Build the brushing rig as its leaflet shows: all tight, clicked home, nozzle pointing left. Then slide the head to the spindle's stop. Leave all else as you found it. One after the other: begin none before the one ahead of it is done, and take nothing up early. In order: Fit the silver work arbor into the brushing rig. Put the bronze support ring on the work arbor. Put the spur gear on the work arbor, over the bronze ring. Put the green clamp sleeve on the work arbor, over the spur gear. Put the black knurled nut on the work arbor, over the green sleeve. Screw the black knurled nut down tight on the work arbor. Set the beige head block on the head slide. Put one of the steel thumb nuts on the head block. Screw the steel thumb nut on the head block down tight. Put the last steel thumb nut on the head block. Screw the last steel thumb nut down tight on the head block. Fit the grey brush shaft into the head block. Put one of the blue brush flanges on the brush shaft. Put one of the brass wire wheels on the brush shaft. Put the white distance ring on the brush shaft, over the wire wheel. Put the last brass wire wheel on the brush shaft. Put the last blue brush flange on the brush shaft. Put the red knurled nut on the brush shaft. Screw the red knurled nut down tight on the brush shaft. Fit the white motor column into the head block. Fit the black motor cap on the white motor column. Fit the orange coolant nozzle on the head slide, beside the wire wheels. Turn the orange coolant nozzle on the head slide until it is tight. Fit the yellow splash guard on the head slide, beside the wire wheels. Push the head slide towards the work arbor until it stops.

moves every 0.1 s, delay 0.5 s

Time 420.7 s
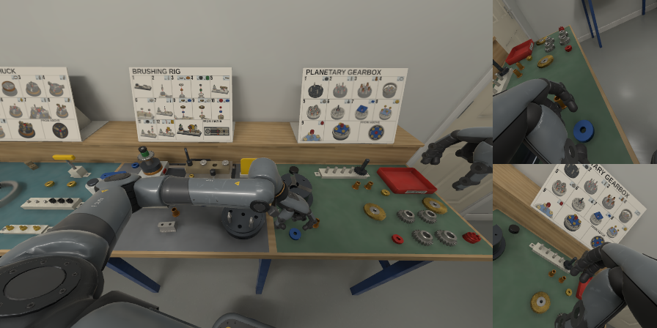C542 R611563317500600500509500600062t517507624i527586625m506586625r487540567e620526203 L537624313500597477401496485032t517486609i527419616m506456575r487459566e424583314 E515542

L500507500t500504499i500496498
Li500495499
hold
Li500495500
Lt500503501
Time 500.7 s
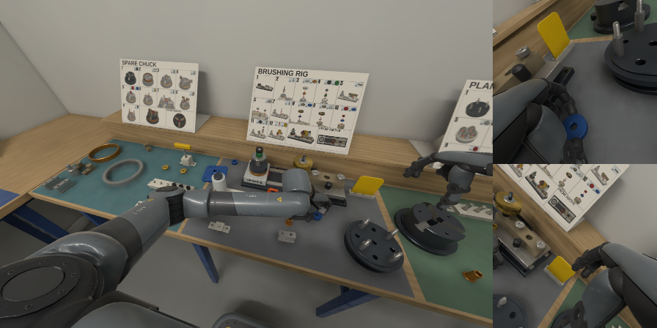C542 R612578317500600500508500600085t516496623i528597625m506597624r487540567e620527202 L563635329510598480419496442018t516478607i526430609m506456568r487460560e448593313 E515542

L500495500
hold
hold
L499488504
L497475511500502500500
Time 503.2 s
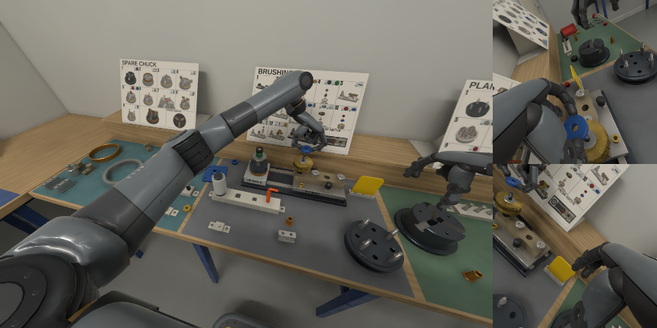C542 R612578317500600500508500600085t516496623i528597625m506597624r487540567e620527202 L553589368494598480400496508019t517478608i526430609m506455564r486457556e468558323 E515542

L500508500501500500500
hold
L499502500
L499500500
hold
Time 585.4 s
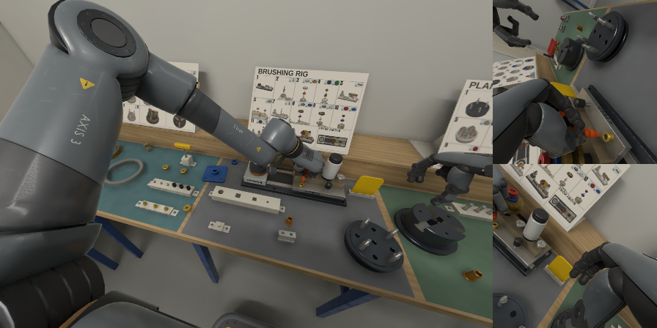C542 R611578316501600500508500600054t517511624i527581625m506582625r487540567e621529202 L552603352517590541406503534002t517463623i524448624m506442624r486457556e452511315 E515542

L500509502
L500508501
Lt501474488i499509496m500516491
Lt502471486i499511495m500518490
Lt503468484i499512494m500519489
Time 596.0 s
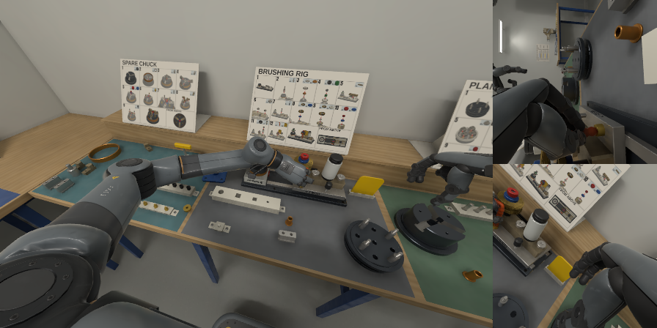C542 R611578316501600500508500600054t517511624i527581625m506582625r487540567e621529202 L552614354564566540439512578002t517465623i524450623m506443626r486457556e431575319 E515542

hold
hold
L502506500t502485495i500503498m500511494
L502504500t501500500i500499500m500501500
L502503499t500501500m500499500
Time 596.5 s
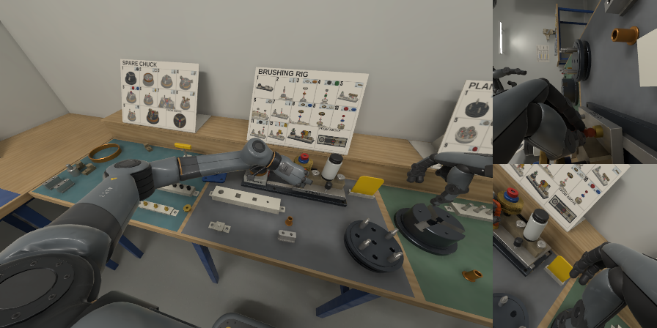C542 R611578316501600500508500600054t517511624i527581625m506582625r487540567e621529202 L552614353564565540439512578002t516465623i524450623m506443625r486457556e430576319 E515542

L500500499t500501500i500498500m500499500
L494493495t500501499i500497500m500498499
L487484491t500502499i500496500m500497499
L481479489t501507500i501487501m500491499r500501503
L480478488499499500500t501503501i501491502m500496500r500502506
L485481491496493503500t501507501i501487501m500493500r500503507
L492483495492487507500t500510501i501486501m500490500r500501506
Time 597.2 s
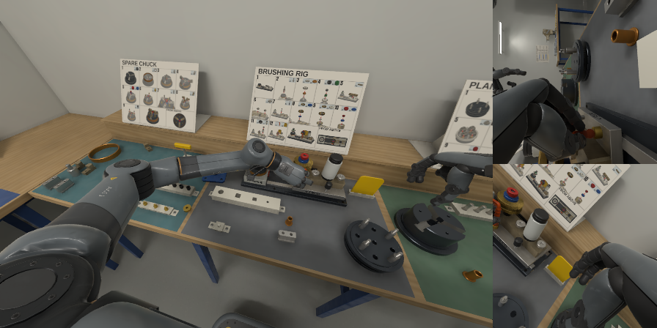C542 R611578316501600500508500600054t517511624i527581625m506582625r487540567e621529202 L551614353564566540439512578006t516468623i524450623m506442625r486457556e429575319 E515542

L495485497489483509500t500515500i502483500m500485500r500500504
L496484498488481509500t500510500
L495484498487481510500r500500502
L495484498487481510500i500498500
L496484499487480510500
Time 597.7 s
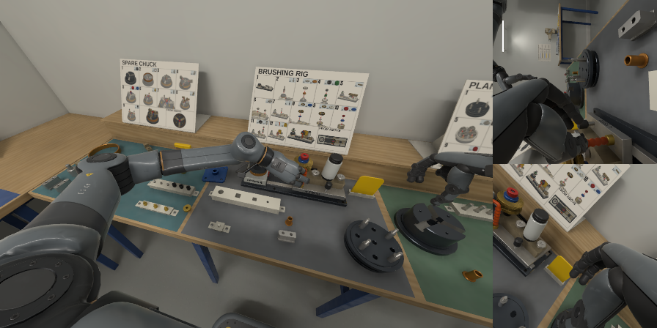C542 R611578316501600500508500600054t517511624i527581625m506582625r487540567e621529202 L543605348561568541435513575020t517473623i525437624m506435624r487460562e419567317 E515542

L496484500488481510500
L497486500490484508500
L497490499492487506500
L498495500
L499498500498498501500
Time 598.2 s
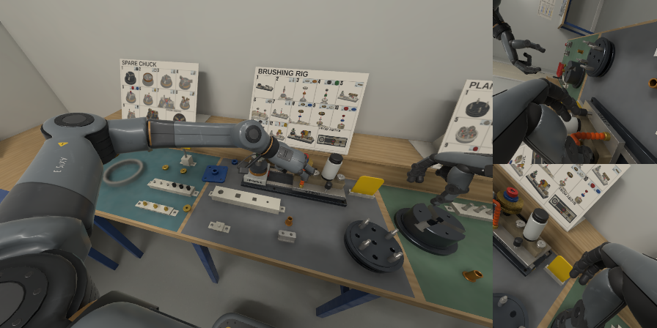C542 R611578316501600500508500600054t517511624i527581625m506582625r487540567e621529202 L539597347533585541412512546050t517486623i527420624m506420625r487460567e420544319 E515542

hold
hold
hold
hold
hold
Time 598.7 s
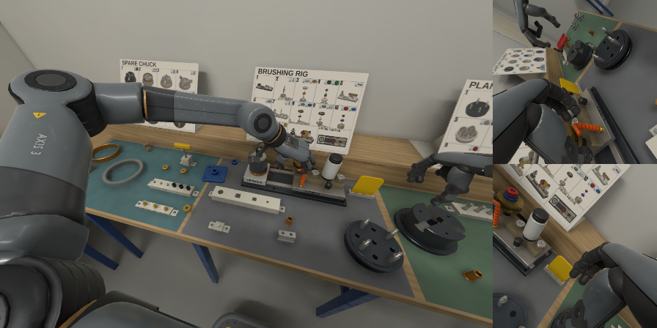C542 R611578316501600500508500600054t517511624i527581625m506582625r487540567e621529202 L537591347512594533402506520050t517486623i527420624m506420624r487460567e425528318 E515542

L500500499
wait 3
L508507498508500497500t500494500i499505500m500505500
L516513496516501494500t500488500i499511500m500511500
L517514494516502494500t500498500i500502500m500502500
L514511494513502495500t501490499i500504500m500504499r500500499
L511511493511502496500t501500500m500502500r500499500e510500503
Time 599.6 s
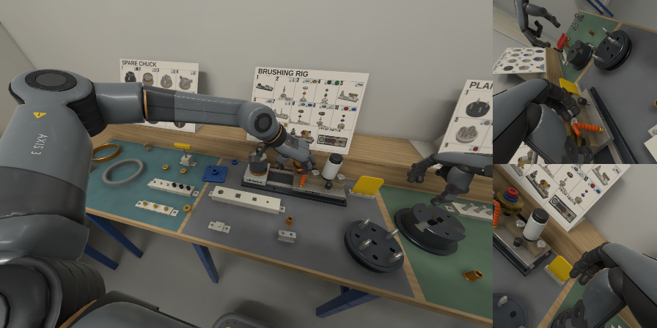C542 R611578316501600500508500600054t517511624i527581625m506582625r487540567e621529202 L537591346512594532402506520050t517486623i527420624m506420625r487460567e425528318 E515542

L511511494511502496500t500497500i500504500m500505500r500500501e495538512
L510511501511501496500t500499500i500504500m500504500r500500501e487560514
L509513508511500496500t500490498i500504499m500504499r500500499e492558510
L509518509509500496500t500501500i500500501m500501500r500500499e498548506
L509519510t500497500i500501500m500502500e501537503
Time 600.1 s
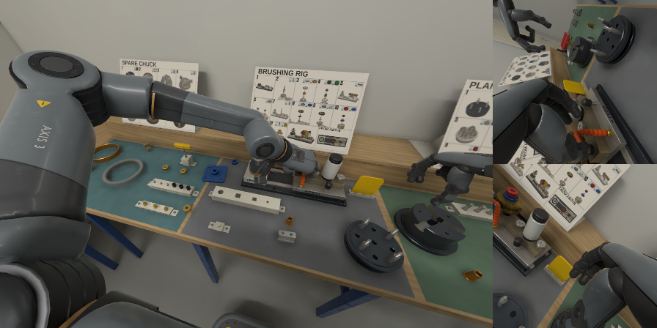C542 R611578316501600500508500600054t517511624i527581625m506582625r487540567e621529202 L543596345520584551403509523037t517479623i526426624m506426624r487460567e431521317 E515542

L507519512t501489497i499507498m500507498r500500498e503528502
L505518512t500501500i500501499m500500501r500500501e503523501
L504517512t499504501i500498501m500498501r500500501e504523500
L504514512t499508502e503523499
L504510509i500499501e503517499
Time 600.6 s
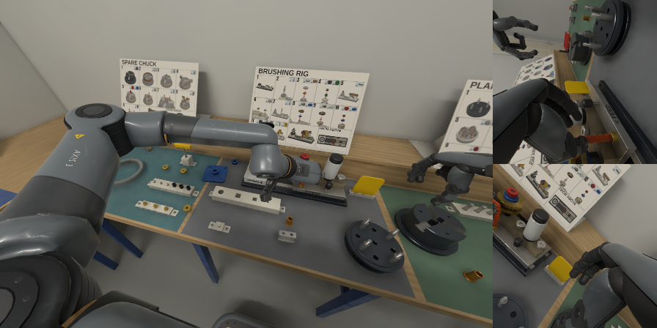C542 R611578316501600500508500600054t517511624i527581625m506582625r487540567e621529202 L550603346527572564404512527023t517471622i525432624m506432624r487459566e430545322 E515542

hold
hold
hold
hold
hold
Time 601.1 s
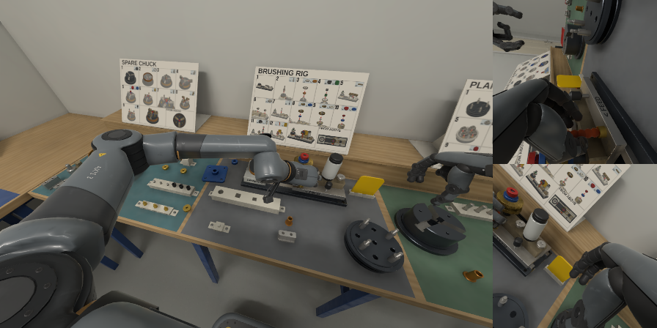C542 R611578316501600500508500600054t517511624i527581625m506582625r487540567e621529202 L552612353527571565404512527025t517473623i525432625m506432625r487460567e432559323 E515542

L499500501
hold
hold
Lr500501500
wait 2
Lt500496500i500505500m500505500
Lt500495500i499506500e499505499
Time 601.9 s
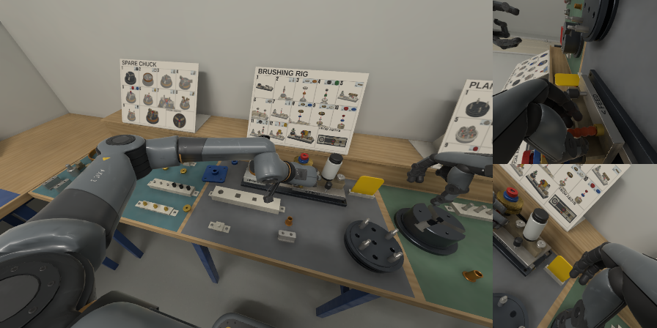C542 R611578316501600500508500600054t517511624i527581625m506582625r487540567e621529202 L553614354527571565404512527026t517474623i525432625m506432625r487460567e432561323 E515542

Li499506500m500505500r500499500e498510498
Lt500496500i499506500m500505500
Lt500496500i499506500m500505500
Li499506500m500505500
Lt500496500i499507499m500501499
Lt501495499i500504499m500503499
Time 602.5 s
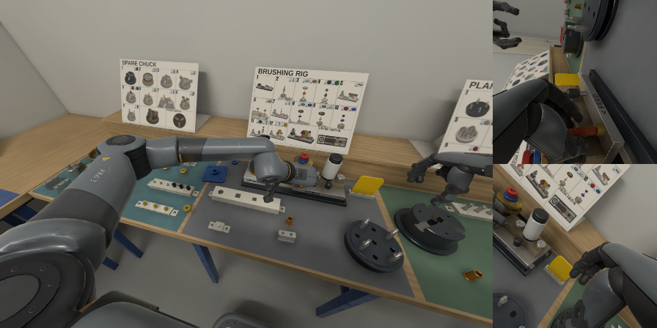C542 R611578316501600500508500600054t517511624i527581625m506582625r487540567e621529202 L553614354527571565404512527022t517473623i525435625m506434625r487460567e432561323 E515542

Lt502483494i499508496m500509496r500500498
Lt503473489i499513494m500514494r500500497
Lt502478492i499511496m500511495
Li499511496m500512495r500500497
L500500500500501500500r500500497
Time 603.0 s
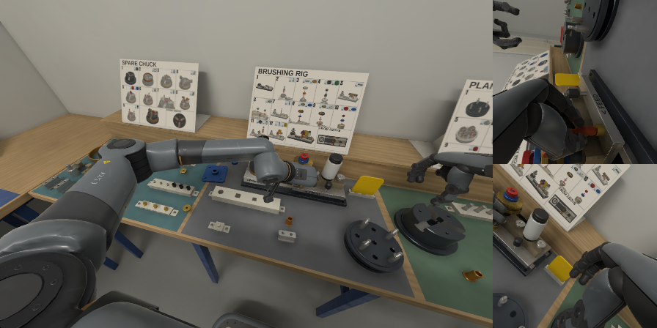C542 R611578316501600500508500600054t517511624i527581625m506582625r487540567e621529202 L553614354527571565405512527009t517468624i524444625m506440625r487459567e431563322 E515542

L499501500500506500500
L499501500500512500500r500500497e497487501
L498501502500514500500t503477491i499511495m500512494
L498501504500514500500t504474489i499512495m500514493r500499497
L498500504501514500500t504471487i499513494m500515492
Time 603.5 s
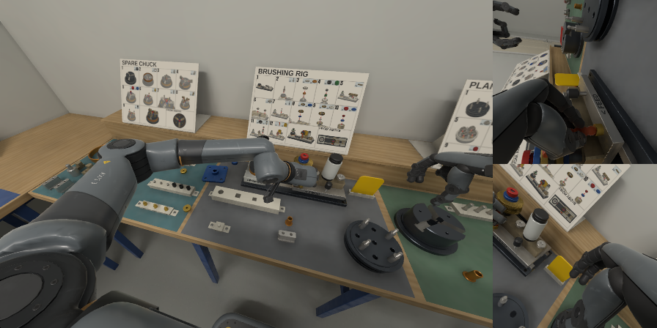C542 R611578316501600500508500600054t517511624i527581625m506582625r487540567e621529202 L553614354527571565405512527006t517466623i524445625m506442625r487459563e431563322 E515542

L499501503500514499500t504470486i499514494m500516491r500499498
L499501503500514499500t504471487r500499498
L499501503501514499500
L500501502501509500500
hold
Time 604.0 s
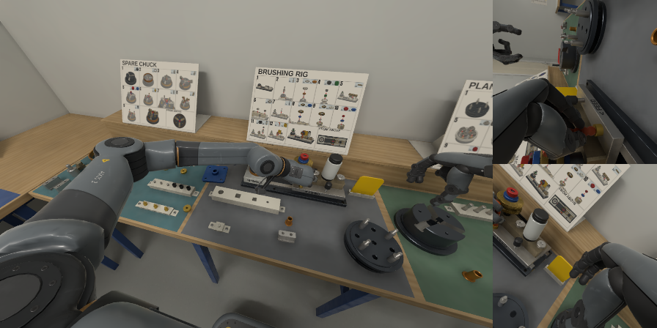C542 R611579316501600500508500600054t517511624i527581625m506582625r487540567e621529202 L552614354540571557413511547005t517465623i524446624m506442625r487459559e430562322 E515542

hold
L500502499
L499504498
L500507498
L500509499
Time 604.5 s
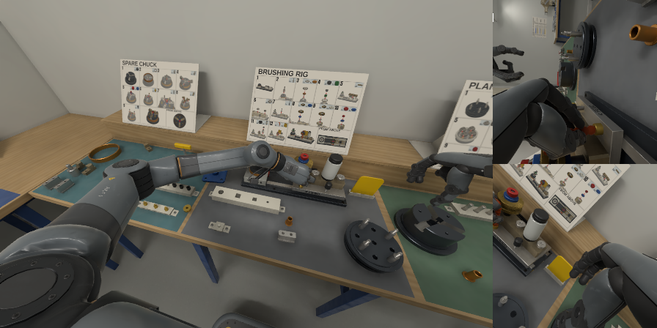C542 R611578316501600500508500600054t517511624i527581625m506582625r487540567e621529202 L552614354551571548424511564004t517464623i524446624m506442625r486458556e429575319 E515542

L500509500
hold
hold
L500506501t502485495i499507497m500509496
L500504500499501501500t501500500i500499500m500501500
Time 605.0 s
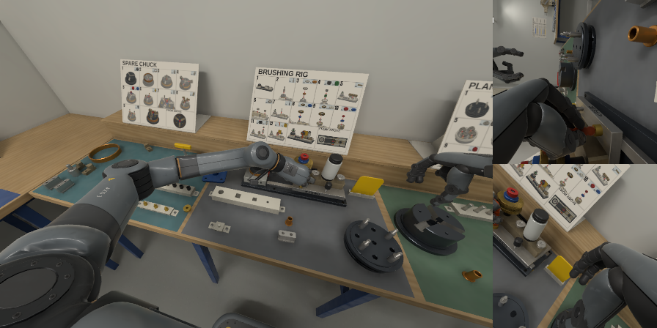C542 R611578316501600500508500600054t517511624i527581625m506582625r487540567e621529202 L552614354552571549424511564004t517464623i524446624m506442625r486458556e429576319 E515542

L500502500t500501500m500499500
L500499500t501501500i500498500m500499500
L495492495t501502500i500498500m500499499
L488484489t500502500i500497500m500498499
L484478486t500508500i501489500m500492499r500501504
L483476486499499500500t500503500i501494500m500498499r500501505
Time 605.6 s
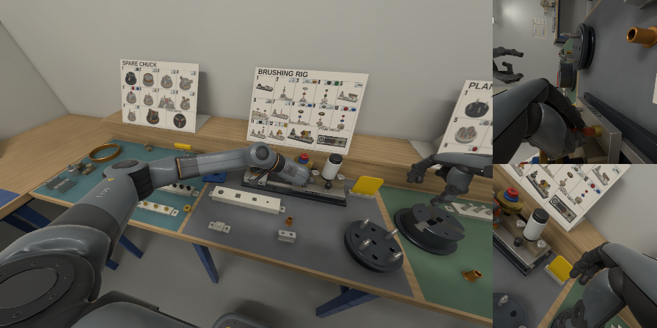C542 R611579316501600500508500600054t517511624i527581625m506582625r487540567e621529202 L551614353552571548425511565006t516466623i524446624m506440626r486458556e429576319 E515542

L486478490495494503500t501507501i501490501m500495500r500501505
L490481495490488506500t501510500i501489500m500492500r500501506
L491482498487484508500t500515500i501484500m500486500r500501505
L491482499486483510500t500511500
L490481500485482510500r500500502
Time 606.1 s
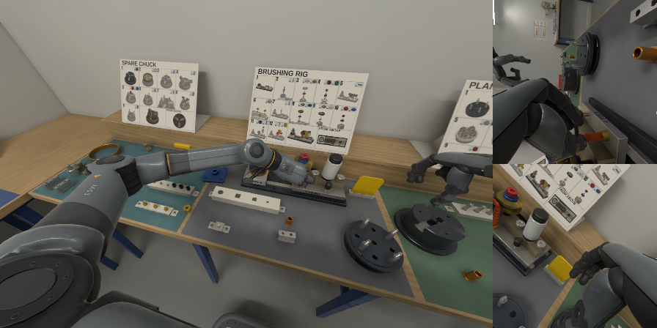C542 R611579316501600500508500600054t517511624i527581625m506582625r487540567e621529202 L547609350552571548425511565014t516469623i525441624m506436625r487458557e423571318 E515542

L490482501485482509500
L491485501488485508500
L494488501491489506500
L497493500495494504500
L499498500
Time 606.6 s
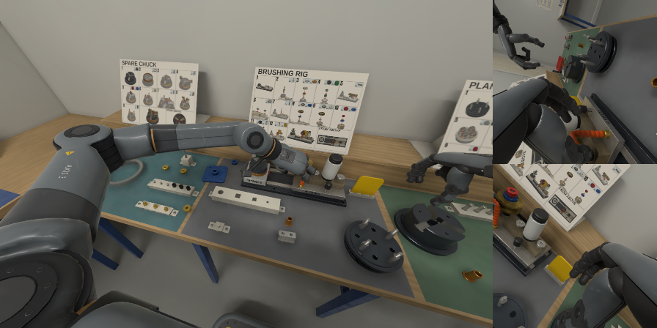C542 R611579316501600500508500600054t517511624i527581625m506582625r487540567e621529202 L540598347530585543409511541048t517485623i526421624m506421624r487460566e420552319 E515542

hold
hold
hold
Le498514501
Le498527502
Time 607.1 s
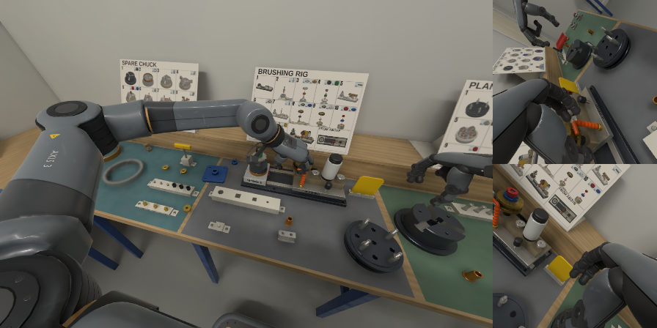C542 R611579316501600500508500600054t517511624i527581625m506582625r487540567e621529202 L536592347512594532402505520050t517486624i527420624m506420624r487460567e422541319 E515542

Le500534503
Le502534501
Le504537500
Le507537499
Le509538497
Le512538496
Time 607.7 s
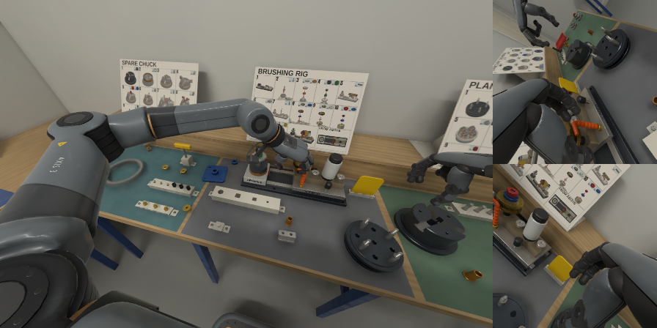C542 R611578316501600500508500600054t517511624i527581625m506582625r487540567e621529202 L536591347512594532402505520050t517486624i527420624m506420624r487460567e422546320 E515542

Le514539494
Le517538493
L500500500e519537491
Le522536489
Le525534487
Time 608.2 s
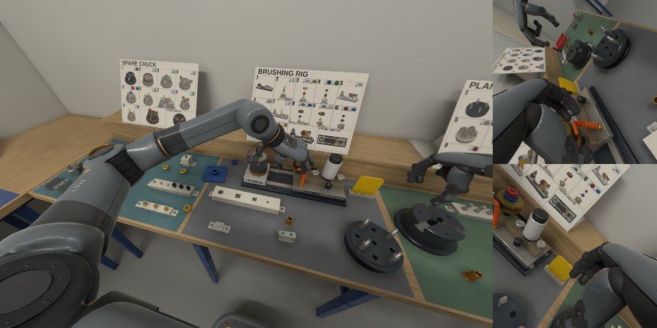C542 R611578316501600500508500600054t517511624i527581625m506582625r487540567e621529202 L536592347512594532402505520050t517486624i527420624m506420624r487460567e425566320 E515542

Rt500502500i500498500m500498500 L499500500500499500500e526531486
R501505508500502500500t500507500i499493500m500493500 L490498502499495500500e512521488
R502511519500504500500t500512500i499488500m500488500 L478496505498489501500e494508493
R503517531500506500500t500512500i499488500m500488500 L465494510496483501500e481500496
R503521540500507500500t500511500i499494500m500493500 L455493514494478501500e474497496
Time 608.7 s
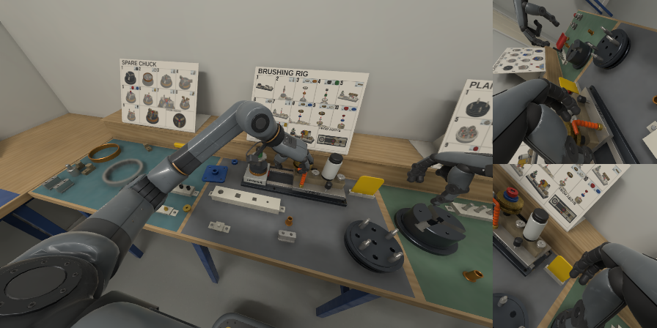C542 R611578316501600500508500600054t517511624i527581625m506582625r487540567e621529202 L536591347512594532402506520050t517486624i527420624m506420624r487460567e434586315 E515542

R504523543500508500500t500503500i500495500m500495500 L452492516494477501500e473497495
R505523542501508500500t500504500m500497500 L451491518495479501500e475496494
R504519535501507500500t500504499i500497499m500497499 L452492519494480500500
R503514526501505499500t500501500i500499500m500499500 L452491520494479500500
R501507515501503499500t500501500 L451492518495479499500
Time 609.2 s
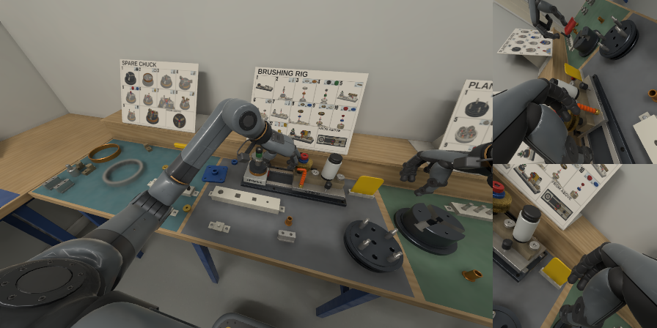C542 R612584326500600500515500599030t517523624i526569625m506569625r487540567e623528210 L524590350505596529400505501050t517486624i527420624m506420624r487460567e436596310 E515542

R500502505 L449492515495479499500
L448492510495479498500
L448492506495479498500
L448492502495480498500e479499485
L448492499495480498500e481500484
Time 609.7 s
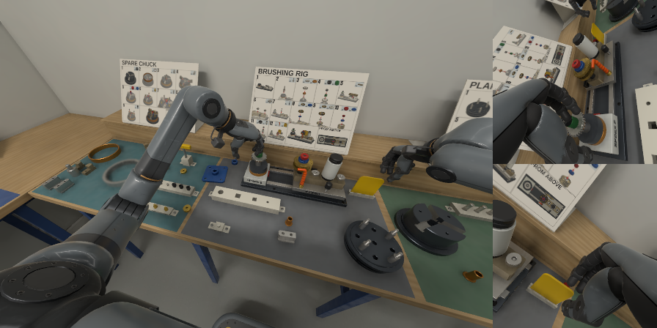C542 R614593343500600499526501597020t517529623i525565624m506565624r487540567e625529231 L500586358496598519407504464050t517486624i527420624m506420624r487460567e422594306 E515542

L449492497496479497500e491508485
R500500500 L450492495496478497500e509519491
L458494494496481497500e517521496
L468496495497486498500e514514498
L482498497498492500500e507506499
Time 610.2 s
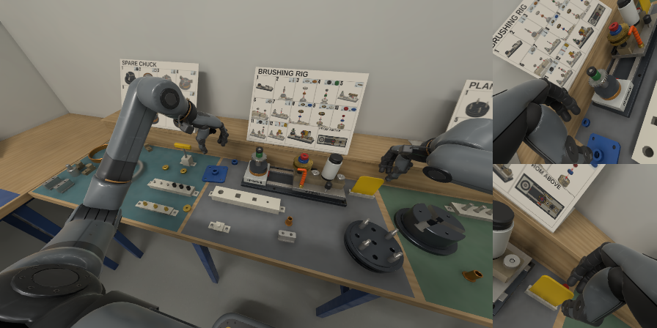C542 R614594345501600500527500596020t517529624i525565625m506565625r487540567e625529233 L469581363495600507430502429050t517486624i527420624m506420624r487460567e410592299 E515542

hold
hold
hold
L500500500500500500500
L500500500
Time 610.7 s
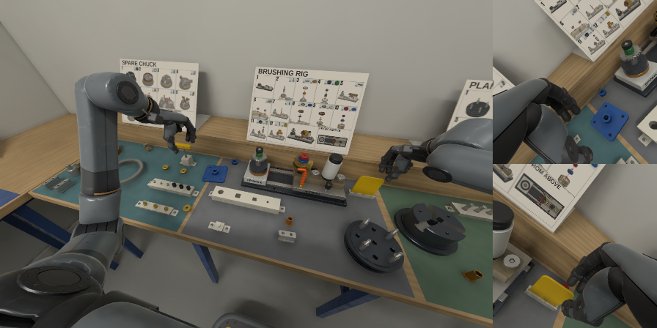C542 R614594345501600500527500596020t517529624i525565625m506565625r487540567e625530233 L447578360500600500457500410050t517486624i527420624m506420624r487460567e412600294 E515542

R501503502
R503510509500499500500
R504518516
R505523519500498500500
R504524517
R502523510e498505514
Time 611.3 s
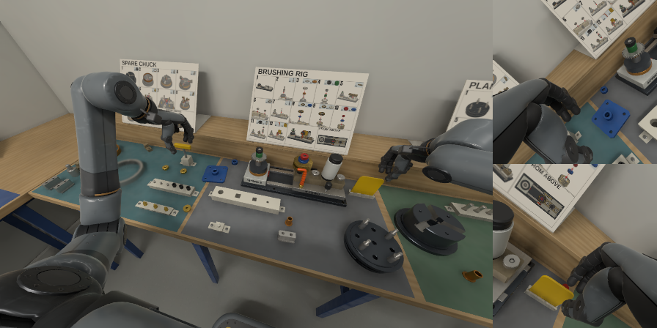C542 R614594345501600500527500596020t517529624i525565625m506565625r487540567e625530233 L447578360500600500458500409050t517486624i527420624m506420624r487460567e412600294 E515542

R501519503
R501515500
R500511499t500505500i500495500m500495500
R500506500i499494500
Rt500505500i499494500m500495500
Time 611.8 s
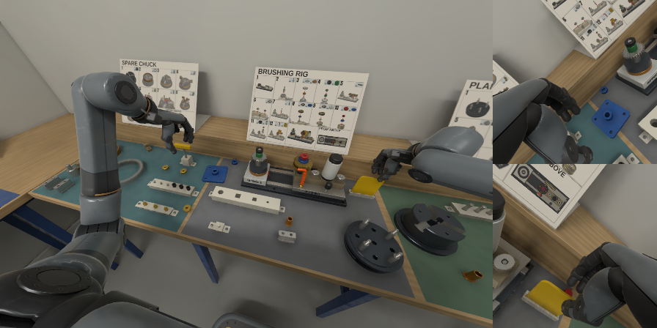C542 R616602351500600500525500597020t517529624i525565625m506565625r487540567e624533241 L447578360500600500458500409050t517486624i527420624m506420624r487460567e412600294 E515542

Rt500505500i499494500m500494500
Rt500505500i499494500m500495500
Rt500505500i499493500m500494500
Rt500505500m500494500
Rt500503499i500497499m500499499
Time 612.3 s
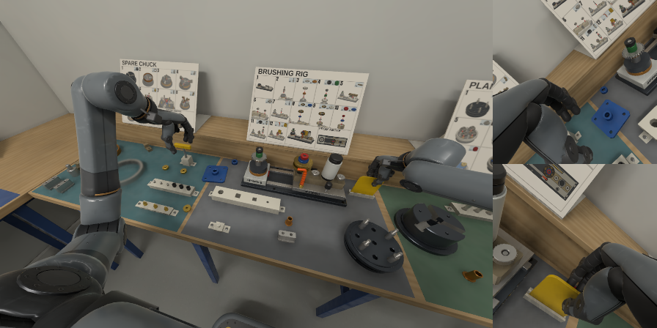C542 R617611353501600500525500597013t517532624i525562625m506562625r487540567e624535244 L447578360500600500458500409050t517486624i527420624m506420624r487460567e412600294 E515542

Rt501511496i500494497m500497497r500500498
Rt502518493i499491496m500494496r500500497
Rt502520492i499490496m500492496
Ri499488495m500491495r500500497
Rm500491496r500500497
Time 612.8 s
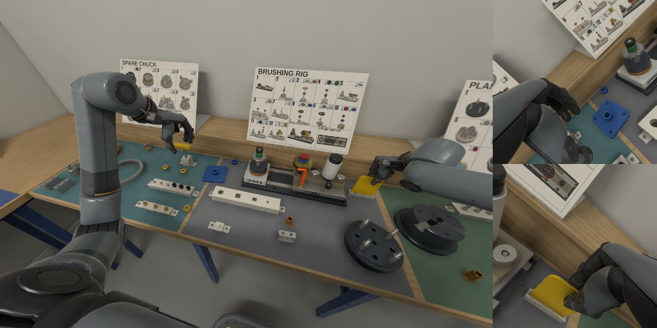C542 R617610353501600500525500597001t517537624i524554626m506555625r487540567e624535244 L447578360500600500458500409050t517486624i527420624m506420624r487460567e413600294 E515542

hold
R500497500r500500497
R500493500
R500487500
R500482499r500501498
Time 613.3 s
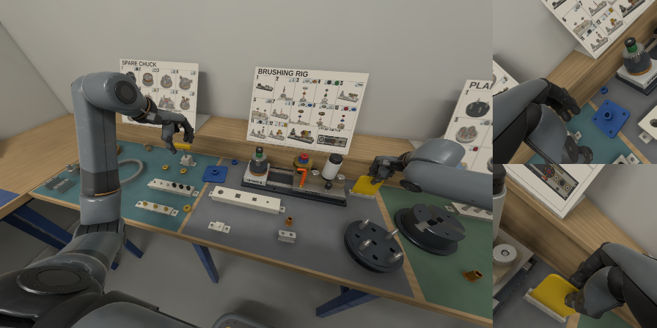C542 R617611353501600500525500597000t517539623i524554625m506554624r487540563e624535244 L447578360500600500458500409050t517486624i527420624m506420624r487460567e412600294 E515542

R500478499
R499476500
R499479500t503519493r500501498
R500489500
R500496500
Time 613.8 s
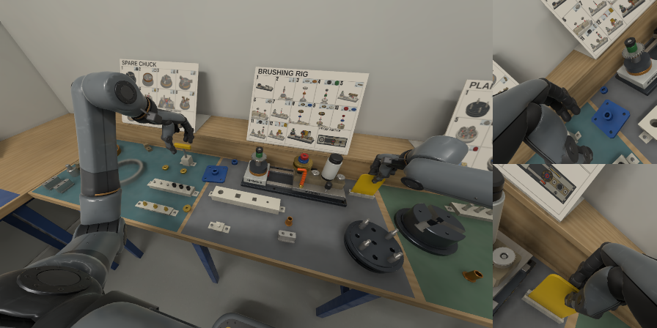C542 R616608353500600500525500597000t516539623i524554625m506554624r487540559e624534243 L447578360500600500458500409050t517486624i527420624m506420624r487460567e412600294 E515542

R500499500
hold
R500495500
R500482500
R499467500
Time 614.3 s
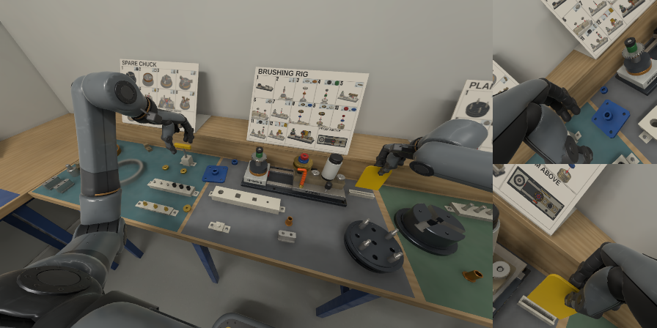C542 R616598353501600500525500597000t517539623i524554625m506554624r487542557e624531241 L447578360500600500458500409050t517486624i527420624m506420624r487460567e413600294 E515542

R498455500e496485496
R493449503
R482451508
R470461513500500500500
R460472518
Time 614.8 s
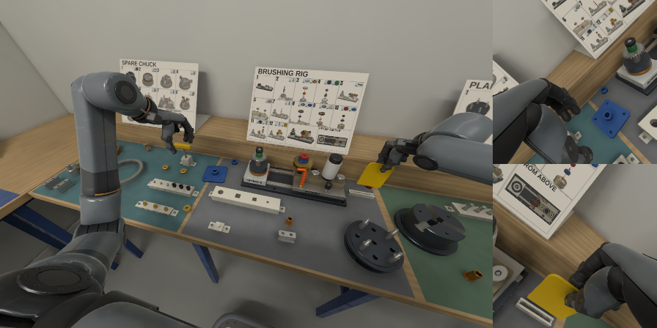C542 R616593353501600500525500597000t517539623i524554625m506554624r486542556e624530241 L447578360500600500458500409050t517486624i527420624m506420624r487460567e412600294 E515542

R454482521501500499500
R451488521e486491528
R451489521501500500500e483491529
R451490521502501500500e481492530
R451493521e479494531
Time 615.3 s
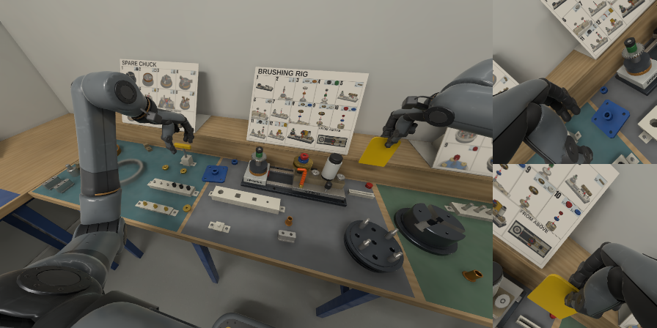C542 R607569357500600501525499597000t517539623i524554625m506554624r486542556e621523243 L447578360500600500458500409050t517486624i527420624m506420624r487460567e412600294 E515542

R451500521502500499500e478497531
R458514519e480502528
R472533513501500500500
R485547506
R495552501
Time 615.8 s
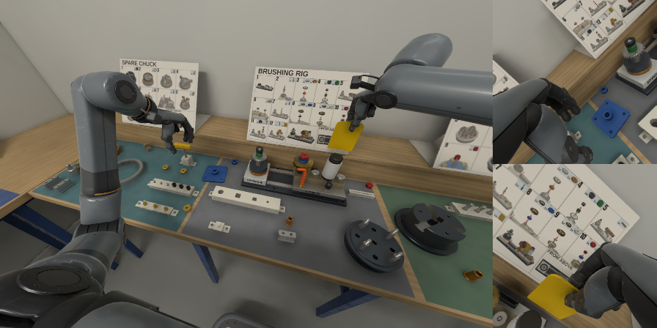C542 R581563369501600503525497597000t517539623i524554625m506554624r486542556e613519258 L447578360500600500458500409050t517486624i527420624m506420624r487460567e412600294 E515542

R500548499e503517506
R501538499e502514505
R499525499e501509503
R499513499
hold
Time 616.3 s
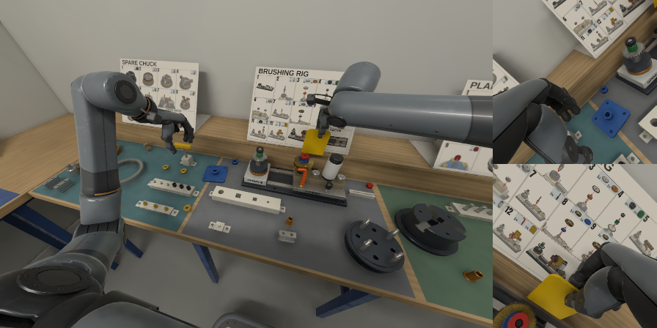C542 R564578376502600504525496597000t517539624i524554625m506554624r486542556e605522271 L447578360500600500458500409050t517486624i527420624m506420624r487460567e413600294 E515542

hold
hold
R500499500t504519492m500492496r500501500
R500500501
R501504502500499500500
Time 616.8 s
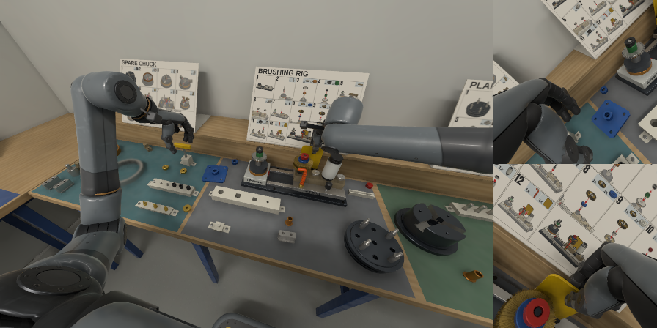C542 R564593376502600504525496597000t517539624i524554625m506554624r486542556e606529273 L447578360500600500458500409050t517486624i527420624m506420624r487460567e413600294 E515542

R501507503
R501508502501499500500
R501506501
R501503499
R500500499
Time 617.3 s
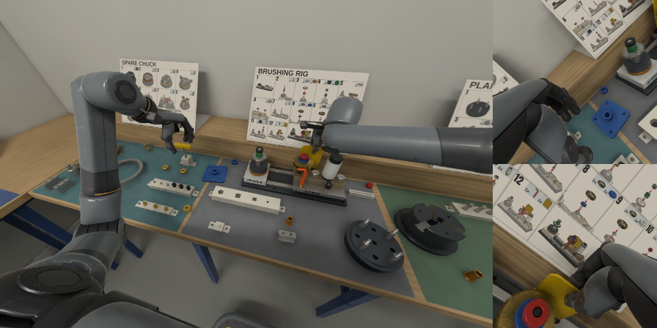C542 R564593376502600504525496597000t517539623i524554625m506554624r486543556e605529274 L447578360500600500458500409050t517486624i527420624m506420624r487460567e413600294 E515542

hold
hold
R500503500
R500506500
R500507500
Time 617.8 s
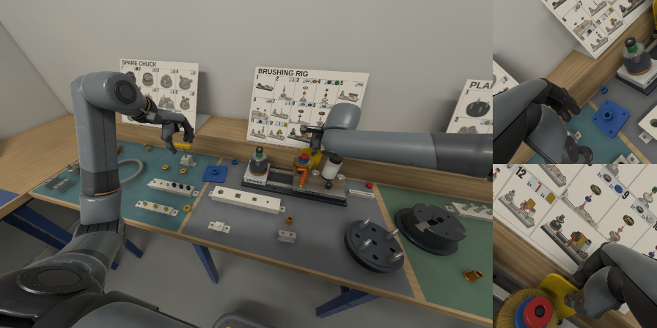C542 R565596377502600505524495597000t517539623i524554625m506554624r486543556e606531274 L447578360500600500458500409050t517486624i527420624m506420624r487460567e412600294 E515542

R500506500
hold
hold
hold
hold
R500501500
